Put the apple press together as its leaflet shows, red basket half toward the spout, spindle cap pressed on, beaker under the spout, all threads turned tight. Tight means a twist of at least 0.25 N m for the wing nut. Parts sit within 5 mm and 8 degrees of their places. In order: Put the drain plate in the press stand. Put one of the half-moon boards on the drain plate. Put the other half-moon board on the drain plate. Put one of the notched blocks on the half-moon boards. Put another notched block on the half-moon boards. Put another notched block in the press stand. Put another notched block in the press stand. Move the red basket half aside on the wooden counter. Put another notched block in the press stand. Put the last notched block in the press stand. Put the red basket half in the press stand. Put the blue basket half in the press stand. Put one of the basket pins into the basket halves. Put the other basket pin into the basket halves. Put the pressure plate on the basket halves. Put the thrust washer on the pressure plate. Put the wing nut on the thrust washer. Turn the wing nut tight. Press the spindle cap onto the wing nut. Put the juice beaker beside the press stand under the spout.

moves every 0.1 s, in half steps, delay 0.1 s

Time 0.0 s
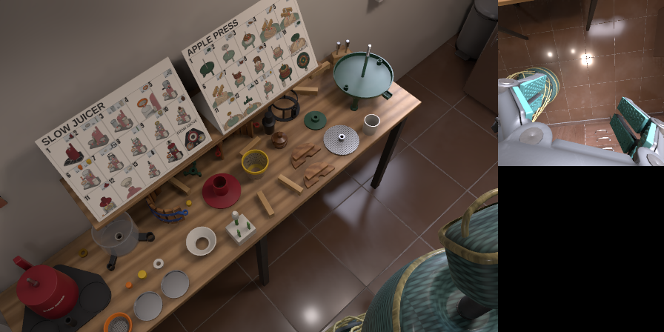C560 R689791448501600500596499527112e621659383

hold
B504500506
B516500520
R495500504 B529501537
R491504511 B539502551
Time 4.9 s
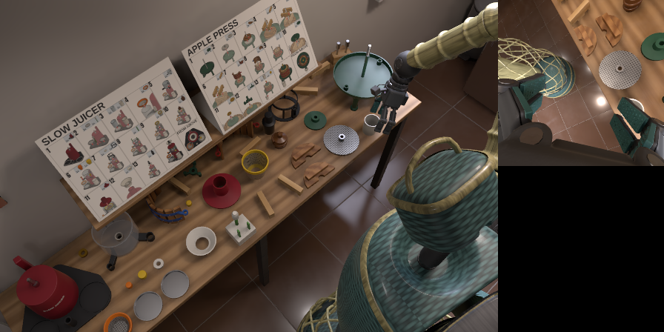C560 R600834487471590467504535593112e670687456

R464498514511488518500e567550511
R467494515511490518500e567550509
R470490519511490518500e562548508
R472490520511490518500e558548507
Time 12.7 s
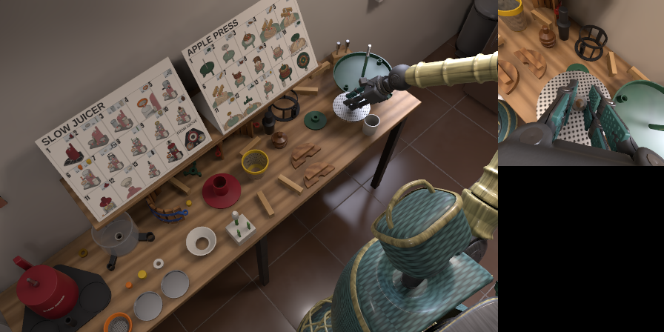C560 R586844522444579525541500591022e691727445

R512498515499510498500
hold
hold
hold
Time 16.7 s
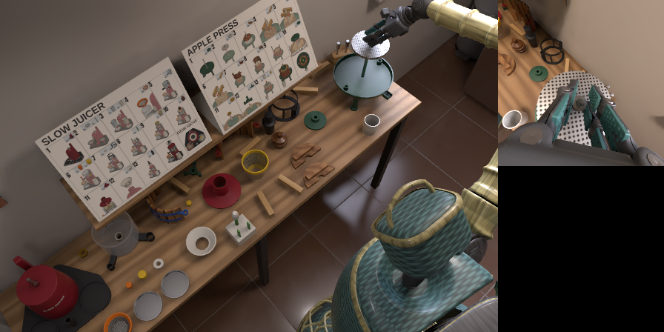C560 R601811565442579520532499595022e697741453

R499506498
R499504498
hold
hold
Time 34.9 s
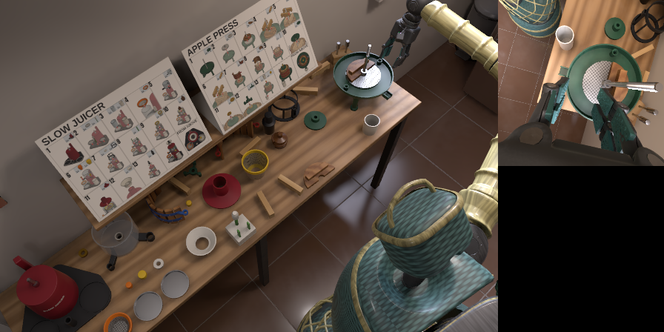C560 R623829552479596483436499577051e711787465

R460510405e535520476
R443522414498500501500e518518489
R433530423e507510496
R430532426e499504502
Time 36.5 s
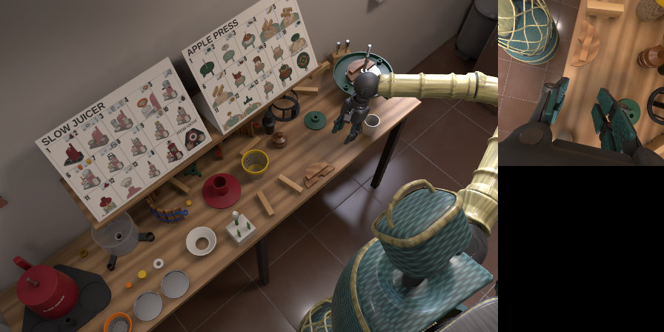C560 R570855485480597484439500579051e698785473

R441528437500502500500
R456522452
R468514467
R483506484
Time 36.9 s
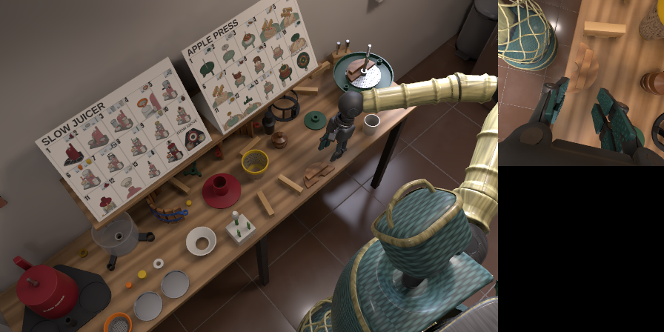C560 R559861473480597484439500580051e689783478

hold
R499500498
hold
hold
hold
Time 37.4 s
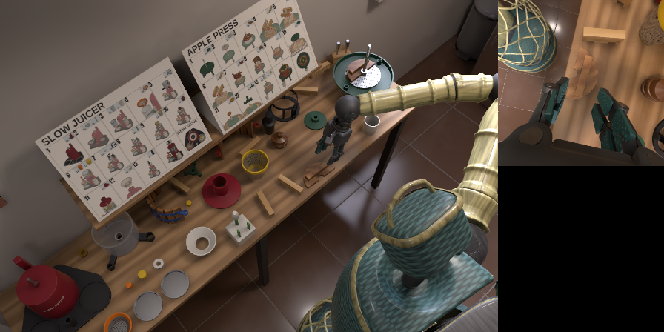C560 R557861472479597484439500580051e688783479

R497522497500500500482
R495546495
R494558493e492524510
R495556495501500502500
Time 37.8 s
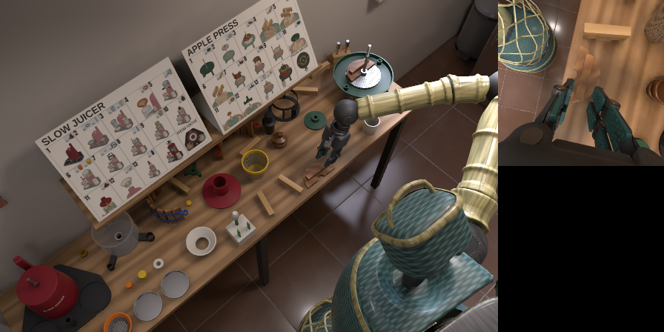C560 R557869471480597484439500579033e686786480

R497548497
R499534498
R500516500
R500504500
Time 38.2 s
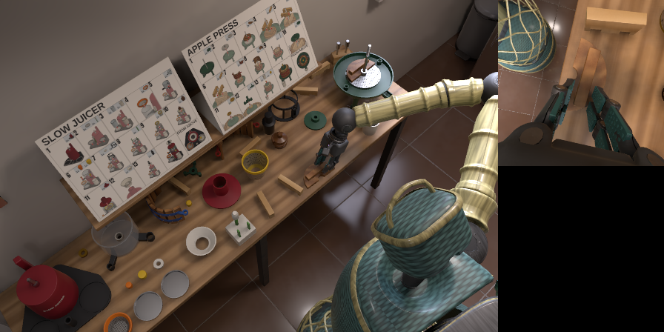C560 R556877471479596484439500579033e685789481

hold
R499498498500500500473
hold
hold
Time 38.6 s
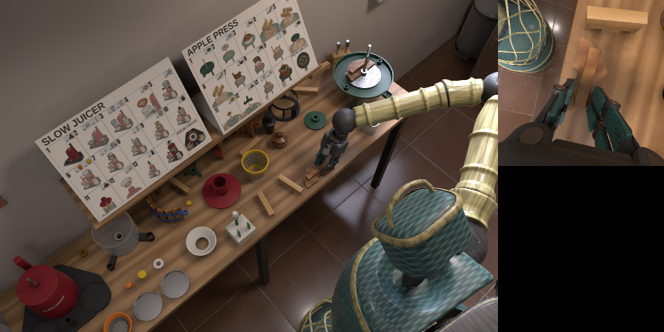C560 R556877471478596484439500579020e685789481

R500500500
hold
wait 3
R499476498
R501452504500502500500
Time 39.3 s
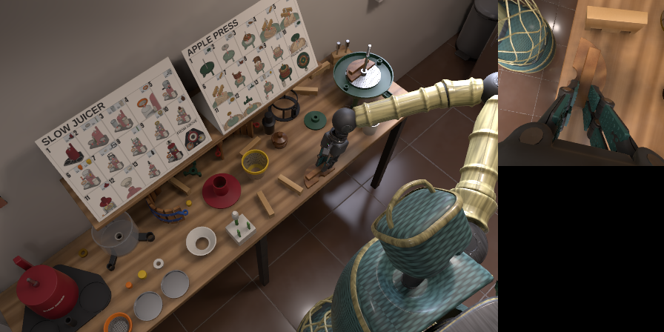C560 R556876471479596484439500579019e686788481

R511436524500516500500e529486484
R521432548500532500500
R531434568500544500500
R536438579500552500500
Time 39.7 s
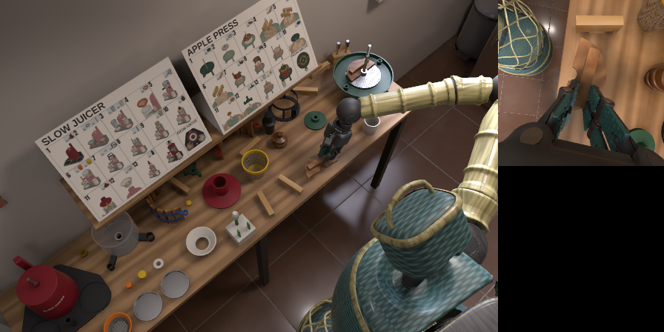C560 R560863478476596488453499588019e694784476

R537440581499554498500
R540442576499556498500e537494475
R542448571500556500500e539500475
R547456564500556500500e539500475
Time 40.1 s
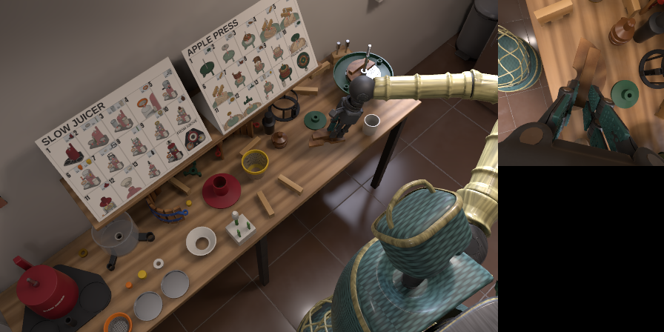C560 R569850496473596498494500600019e703783470

R550462555500556500500e535502476
R551470544499556498500e537504475
R555476535501556498500e537508475
R559482527501556498500
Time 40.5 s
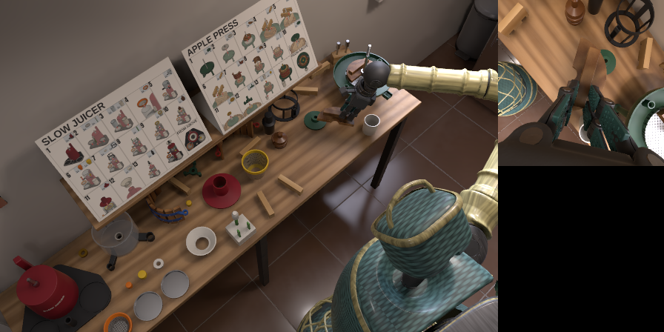C560 R580843507475596509536501593019e711784464

R560486523500556500500
R562490520500556500500
R563490518499556498500
R563490518499556498500
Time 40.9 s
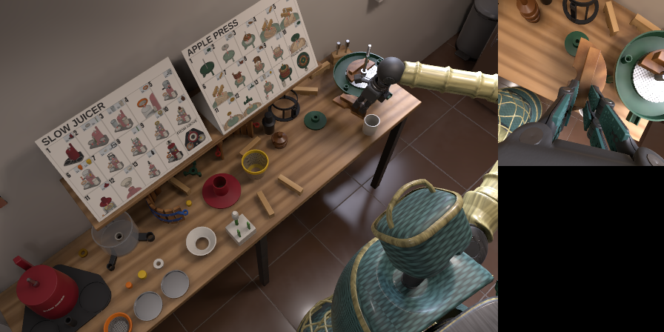C560 R596839513482596520575500566019e719787458

R563490518499556498500
R563490518499556498500
R563490518499556498500
R559490519499556498500
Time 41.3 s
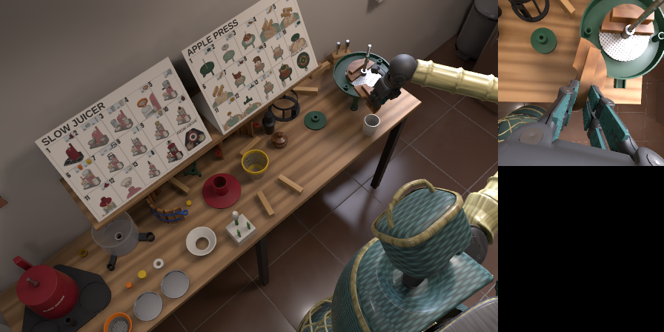C560 R608837517491596525594501534019e725791453

R550492524499556498500e505512496
R537496529499556498500e495502505
R517502539501556498500
R498504546501556498500
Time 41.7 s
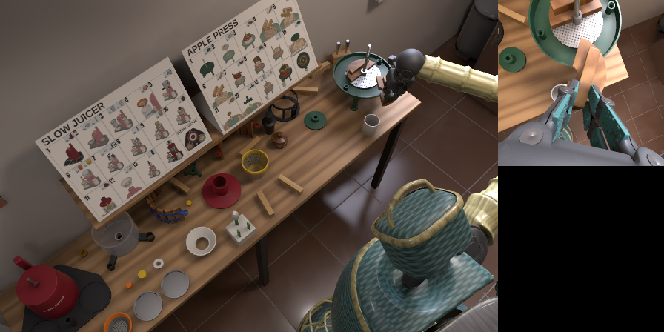C560 R618836523502597526600500492019e724790454

R476508556499556498500
R460512565500554500500
R443516574502554499500
R436518576502554499500e395458564
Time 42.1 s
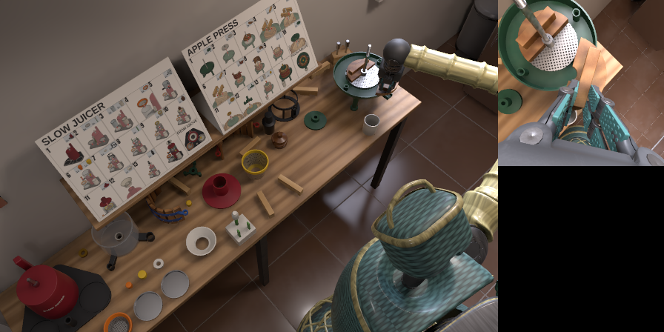C560 R611839538514597522585500447019e708780466

R436522569502550499500e398474559
R446528560502540499500e415486546
R466532536502522499500e446498529
R485532514502508501500
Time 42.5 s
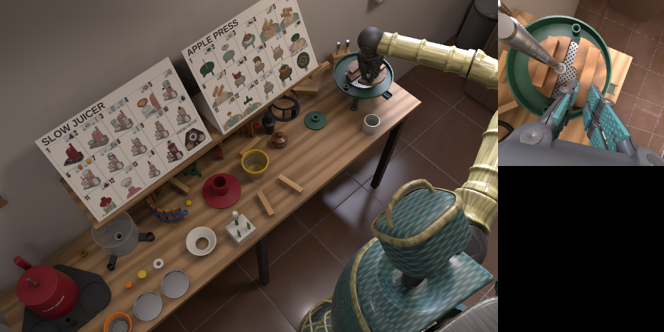C560 R601844551521596517566499425019e690776476

R496520501
hold
hold
R498498499
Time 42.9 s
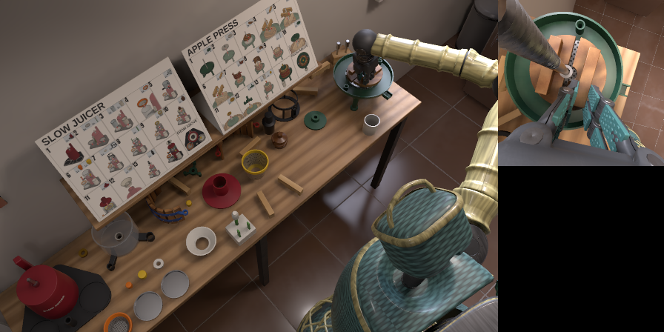C560 R600848551520596517565500424019e689777476

hold
hold
R498500501499500498500
R495500504501500498500
R493502504501500498500
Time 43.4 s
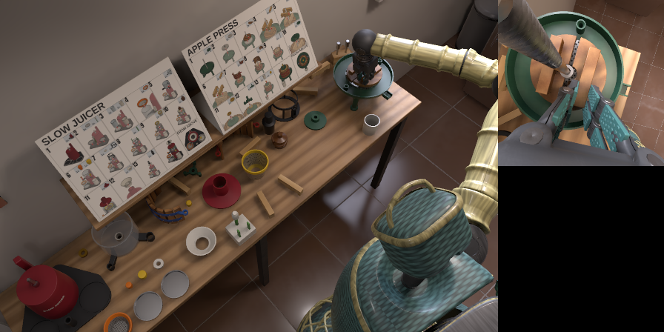C560 R600848552521596517565500424019e688777477

R495504504501500498500
R497506503
R498508501
R499508498
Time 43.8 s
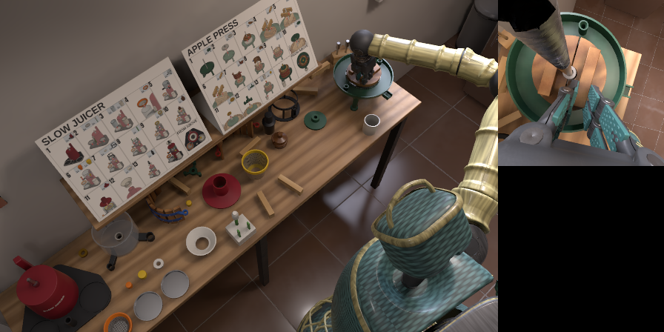C560 R599850553522596518565499424019e687777478

R499508498
R499506498
R499504498500500500500
hold
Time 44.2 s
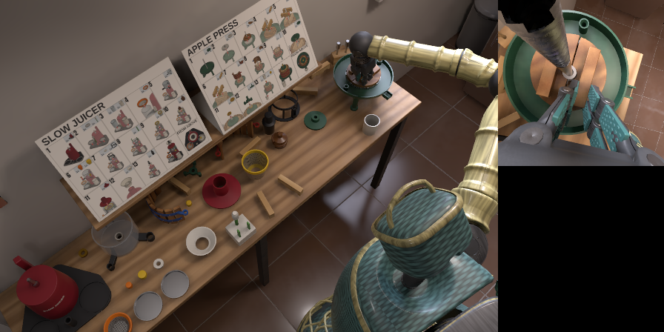C560 R599851553522596518565500424019e687777478

R499500498
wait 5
R500500500500500500510
R500500500500500500507
hold
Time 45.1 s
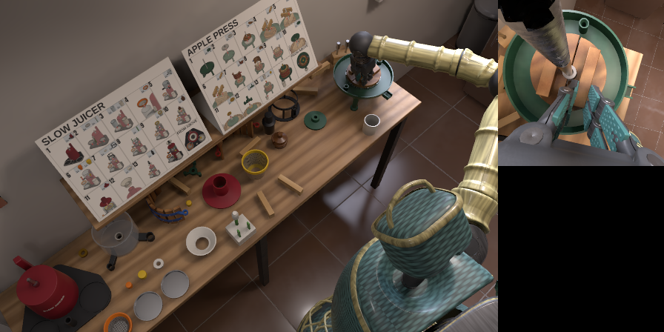C560 R599851553522596518565499424027e687777478

R498498499
R492492492
R478480481
R466474468500498500500
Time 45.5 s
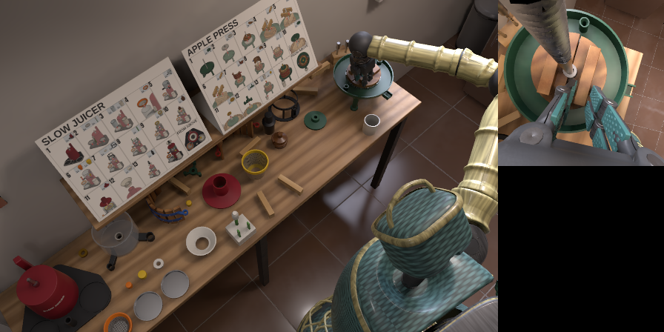C560 R597849551522596518565500424026e686776478

R457472458500492500500
R454478444500482500500e498490499
R451490426500468500500e505496496
R447498413498458501526e507498496
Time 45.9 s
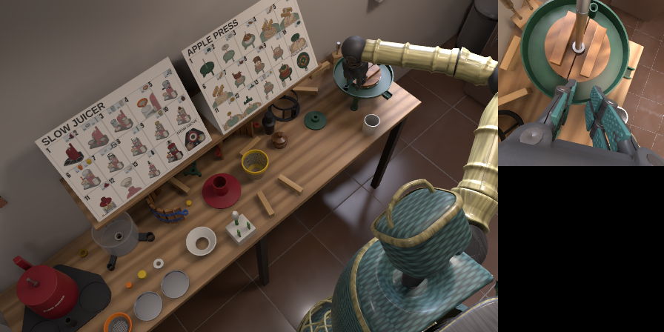C560 R587845539519596521575500434026e685773477

R446498409498454501500e505496496
R444498410498454501500e501494498
R444498410499454502500e498492499
R444498410499454502500e494492500
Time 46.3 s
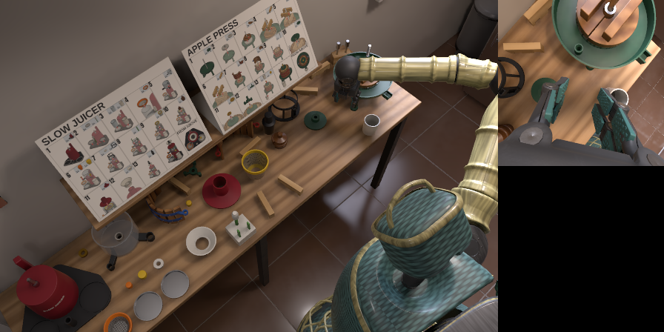C560 R575845519511596526593500464052e685772477

R445498407498454501500e488492503
R445500407498456501500e483492505
R444500410498456501500e477490506
R444500410498454501500e473490507
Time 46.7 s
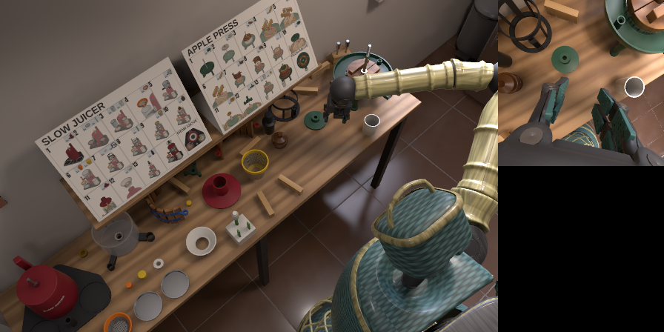C560 R562845497500596528600499501052e681769478

R444500410498454501500e469486508
R444504408498454501500e461488511
R444510408498454501500e458492514
R444518410498454501500e452496515
